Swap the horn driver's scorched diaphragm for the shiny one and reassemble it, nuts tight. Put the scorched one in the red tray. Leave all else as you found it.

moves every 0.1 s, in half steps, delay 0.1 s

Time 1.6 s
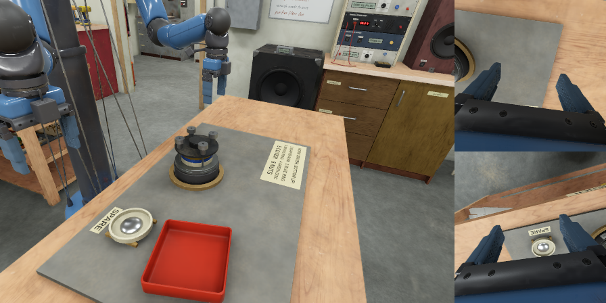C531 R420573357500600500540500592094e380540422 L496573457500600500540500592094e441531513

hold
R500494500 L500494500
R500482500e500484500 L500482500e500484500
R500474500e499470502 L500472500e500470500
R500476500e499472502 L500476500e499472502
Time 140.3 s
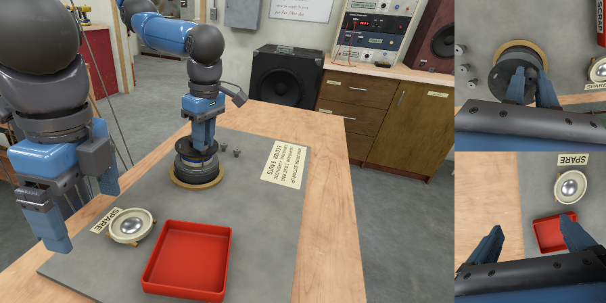C531 R459568315500600500519500598094e405535370 L493579386500600500450500414022e443514448

L500498500500388500500
L500498500500384500500
L500498500500384500500
L500498500500384500500
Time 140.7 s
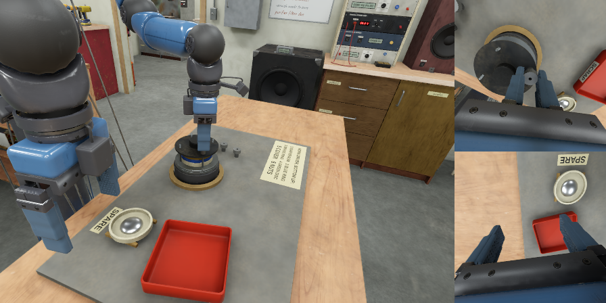C531 R459568316500600500518500598094e405535370 L493579386500600500534500406022e443514448

L500498500500384500500
L500498500500384500500
L500498500500384500500
L500498500500384500500
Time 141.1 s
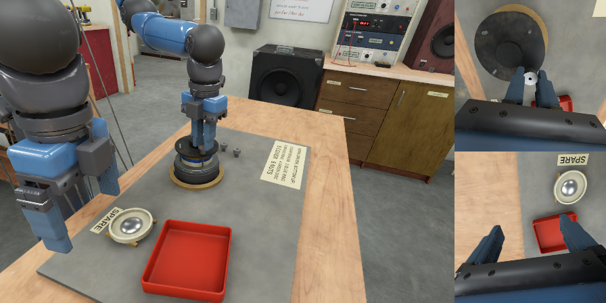C531 R459568316500600500518500598094e405535370 L493579386500600500595500468022e443514448

L500498500500384500500
L500498500500384500500
L500498500500382500500
L500498500500384500500
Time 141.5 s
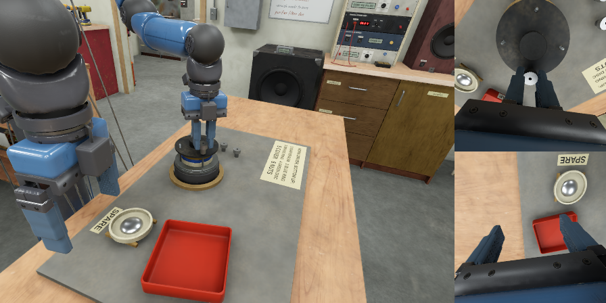C531 R459568316500600500519500598094e405535370 L493579386500600500584500554022e443514448

L500498500500384500500
L500498500500384500500
L500498500500384500500
L500498500500384500500
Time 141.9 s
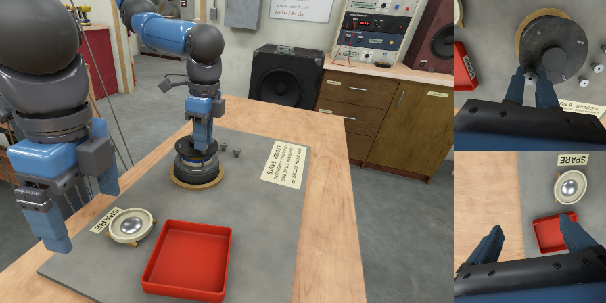C531 R459568315500600500519500598094e405535370 L493579386500600500511500599022e443514448

L500498500500384500500
L500498500500384500500
L500498500500384500500
L500498500500392500510
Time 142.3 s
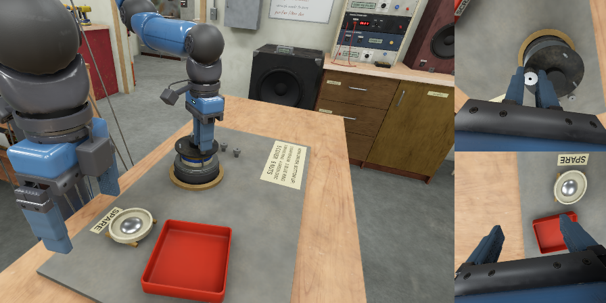C531 R459568315500600500519500598094e405535370 L493579386500600500429500571022e443514448

L500498500500432500508
hold
hold
L500498500500500500500
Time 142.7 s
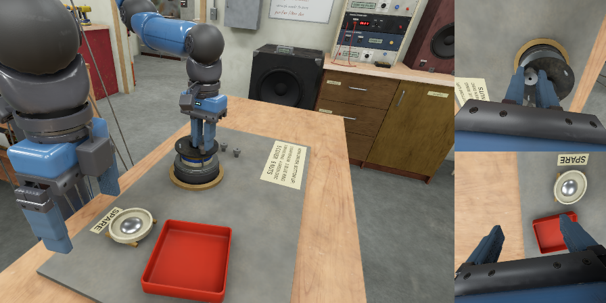C531 R459568316500600500518500598094e405535370 L493578386500600500411500547030e443514448

L499500502
hold
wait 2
L500500500500550500500
L500500500500600500500
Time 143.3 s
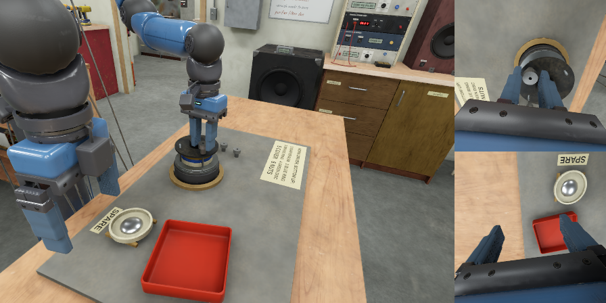C531 R459568316500600500519500598094e405535370 L493578386500600500427500568030e443514448

L500498500500614500500
L500498500500616500500
L499500502500616500500
L499500502500616500500
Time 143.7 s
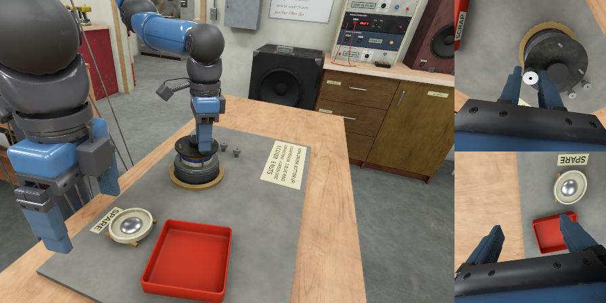C531 R459568315500600500518500598094e405535370 L493578386500600500496500600030e443514448

L500500500500616500500
L500500500500616500500
L500500500500616500500
L500498500500616500500
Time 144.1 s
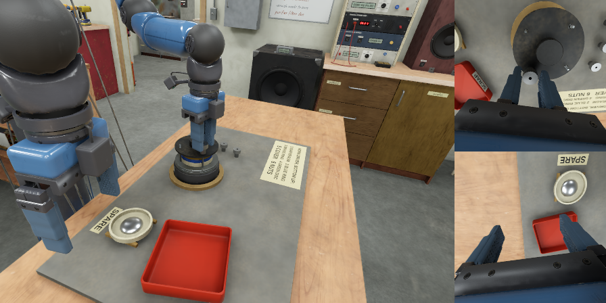C531 R459568316500600500518500598094e405535370 L493579386500600500575500566030e443514448

L500498500500616500500
L500500500500616500500
L499500502500616500500
L499498502500616500500
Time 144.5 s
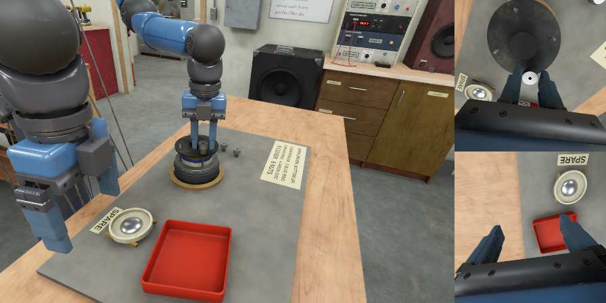C531 R459568316500600500519500598094e405535370 L493578386500600500598500482030e443514448

L500500500500616500500
L500500500500616500500
L500500500498616499500
L500498500498616499500
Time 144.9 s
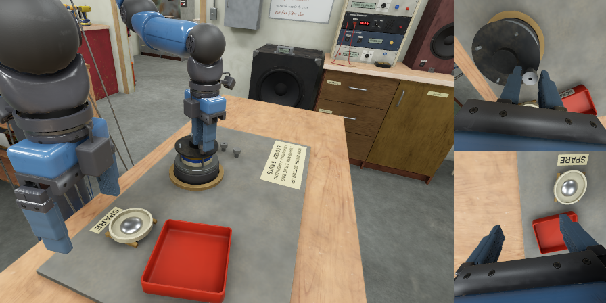C531 R459568315500600500518500598094e405535370 L493579386500600500548500412030e443514448

L500498500500616500500
L500500500500616500500
L498500499500616500500
L497500501498608499470
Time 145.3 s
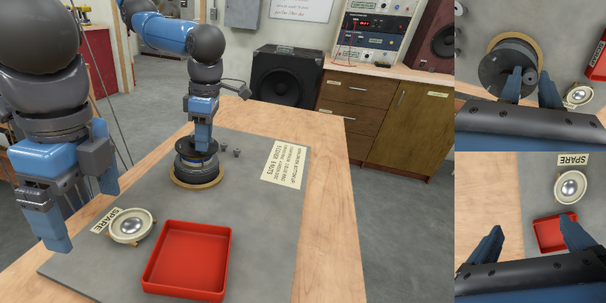C531 R459568316500600500519500598094e405535370 L493579386499600500462500408030e443513448

L500498500498568499500
hold
hold
L499500502500500500500
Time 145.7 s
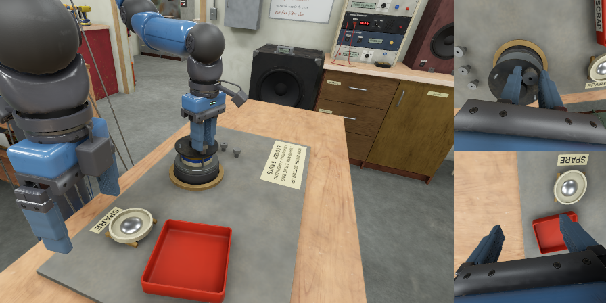C531 R459568316500600500519500598094e405535370 L493578386500600500436500423025e443514448

hold
L499500502500492500500
L499500502500450500500
L499500502500406500500
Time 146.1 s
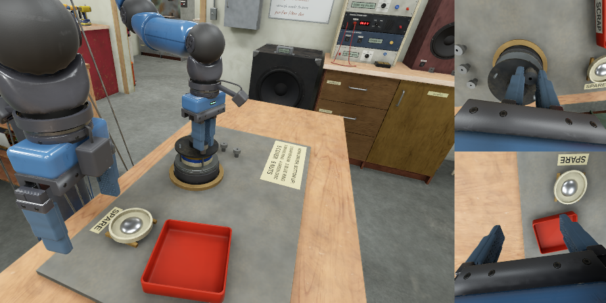C531 R459568315500600500519500598094e405535370 L493578386500600500450500414023e443514448

L499500502500388500500
L500500500502384501500
L500500500502384501500
L498500499500384500500
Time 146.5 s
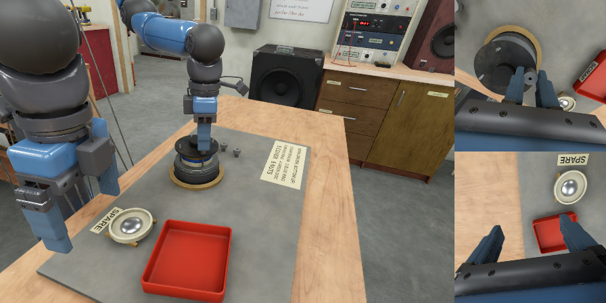C531 R459568316500600500518500598094e405535370 L493578386500600500534500406023e443514448

L498500499500384500500
L498500499500384500500
L500500500499384502500
L500500500499384502500
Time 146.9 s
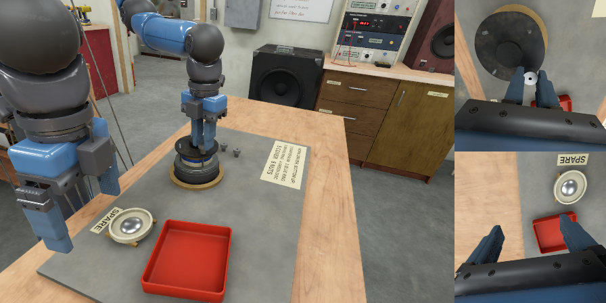C531 R459568316500600500518500598094e405535370 L493578386500600500595500468023e443514448

L500500500500384500500
L500500500499384502500
L501500498499384502500
L501500498499384502500
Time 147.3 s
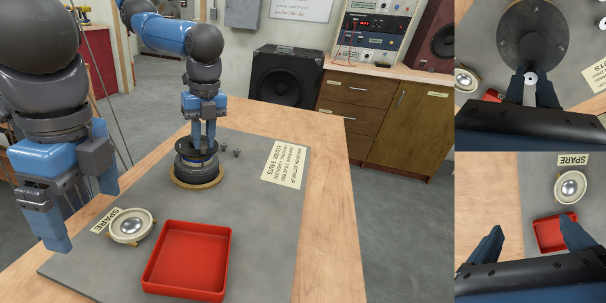C531 R459568316500600500519500598094e405535370 L493578386500600500578500563023e443514448

L501500498499384502500
L501500498499384502500
L501500498499384502500
L500500500500384500500
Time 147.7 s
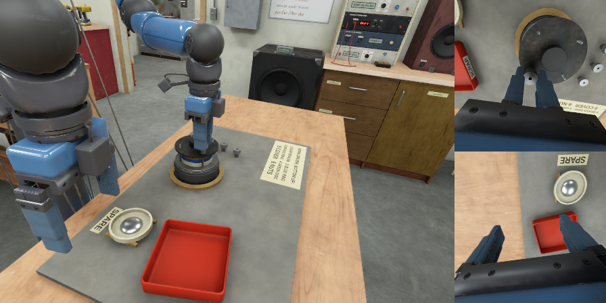C531 R459568316500600500519500598094e405535370 L493578386500600501511499599023e443513448

L500500500498384499500
L502500501498384499500
L502500501498384499500
L502500501498392499510
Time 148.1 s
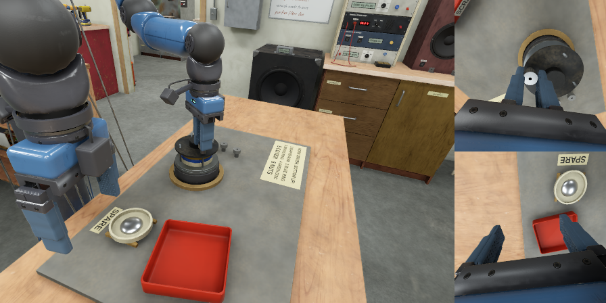C531 R459568315500600500519500598094e405535370 L493578386500600500429500571023e443514448

L502500501498432499507
L502500501498476499500
hold
hold
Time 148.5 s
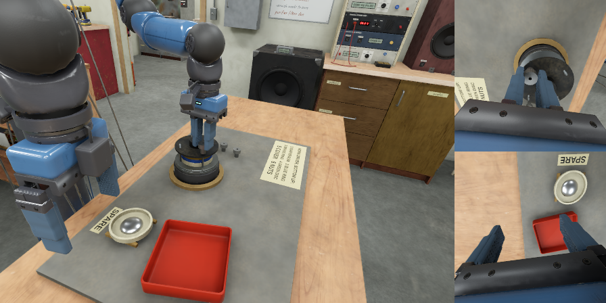C531 R459568315500600500519500598094e405535370 L493578386500600500411500546030e443514448

hold
hold
hold
L498500499500550500500
L498500499502600501500
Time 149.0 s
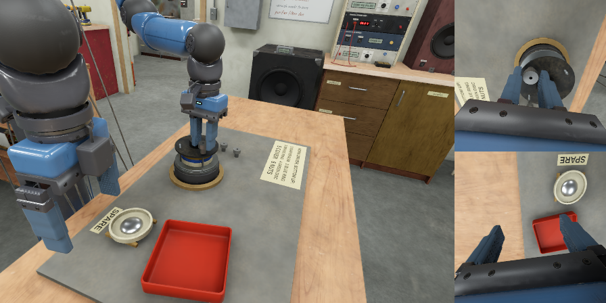C531 R459568316500600500518500598094e405535370 L493578386500600500414500551030e443514448

L500498500500616500500
L500498500500616500500
L499500502500616500500
L500500500500616500500
